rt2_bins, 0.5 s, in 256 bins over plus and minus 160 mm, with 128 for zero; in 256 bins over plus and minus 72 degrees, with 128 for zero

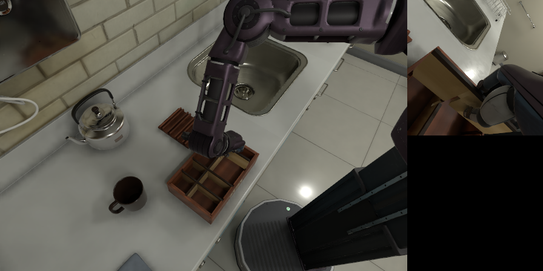R 367 -202 107, -12 9 -99, -74 -67 3, 1, tips 12 32 104, 20 44 106, 6 46 106, -9 35 48, -19 35 44. Base. Camera 501 129 727, -9 -54 -84, -99 13 2

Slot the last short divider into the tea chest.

0 128 127 119 126 131 127 254 128 128 128 128 128 128 128 128 128 128 128 128 128 128 128 128 128 128
